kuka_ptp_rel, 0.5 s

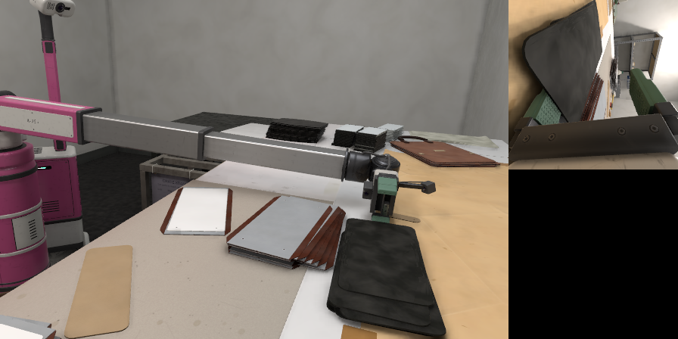R joints -49 87 373 375 -78 -91 3, 917 851 56, 72 -66 -21, 15 -14 98, 92. Camera 1484 242 377, -86 43 -29, 44 90 4

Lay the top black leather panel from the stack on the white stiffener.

PTP_REL {A1 0.02, A2 0.01, A3 0.1, A4 0.2, A5 -0.01, A6 0.01, A7 -0.06}
GRIP(72.6)
